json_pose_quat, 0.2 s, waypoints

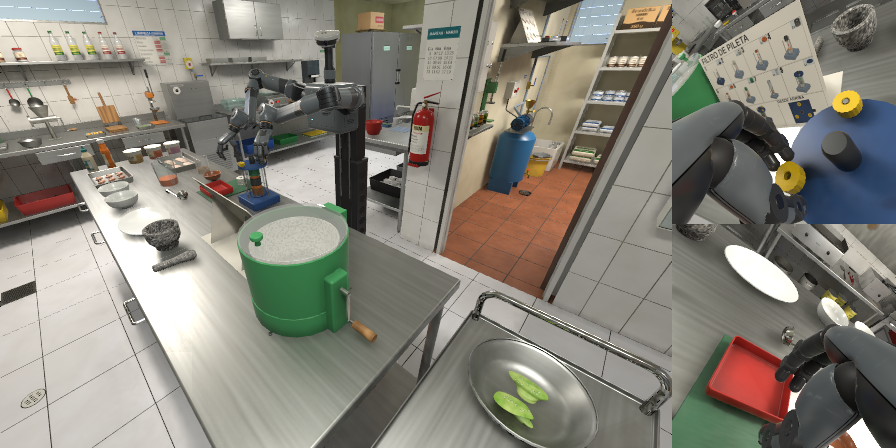R 572 -291 194, -1 0 -100, 99 -17 -1, 45, tips 17 16 124, 26 77 125, 6 77 124, -13 40 66. L 552 31 241, 0 0 -100, -79 -62 0, 36, tips 17 -21 123, 26 -73 125, 6 -73 124, -13 -40 66. Base. Camera 1233 1224 656, -60 -61 -51, -70 71 -3
{"right": {"position": [0.572, -0.291, 0.194], "rotation": [0.004, -0.765, -0.644, 0.001], "gripper": 0.045, "thumb": [0.017, 0.016, 0.124], "index": [0.026, 0.077, 0.125], "middle": [0.006, 0.077, 0.124], "ring": [-0.013, 0.040, 0.066]}, "left": {"position": [0.552, 0.031, 0.241], "rotation": [0.002, 0.899, -0.437, 0.000], "gripper": 0.036, "thumb": [0.017, -0.021, 0.123], "index": [0.026, -0.073, 0.125], "middle": [0.006, -0.073, 0.124], "ring": [-0.013, -0.040, 0.066]}, "base": [0.000, 0.000, 0.000]}

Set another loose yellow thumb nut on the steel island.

{"right": {"position": [0.571, -0.290, 0.195], "rotation": [0.004, -0.769, -0.639, 0.001], "thumb": [0.017, 0.015, 0.124]}, "left": {"rotation": [0.001, 0.899, -0.439, -0.002], "gripper": 0.026, "thumb": [0.017, -0.026, 0.123], "index": [0.026, -0.068, 0.125], "middle": [0.006, -0.069, 0.124]}}
